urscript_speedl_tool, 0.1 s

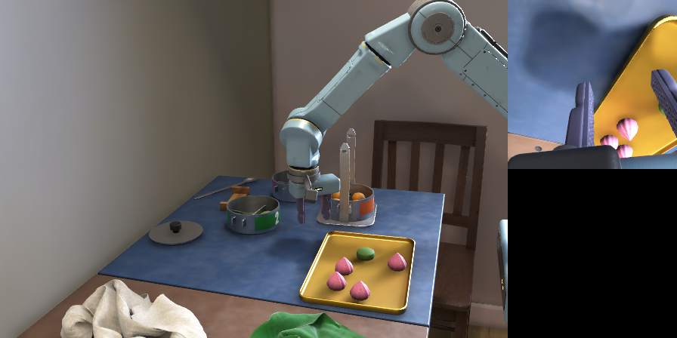R 89 493 1130, -1 100 1, 96 1 28, 48. Camera 566, -1 32 95, 100 4 0

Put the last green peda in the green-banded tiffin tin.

speedl(in_tool([-0.174, 0.134, 0.014, 0.01, 0.07, 0.00]), a=5)
rq_move(85)
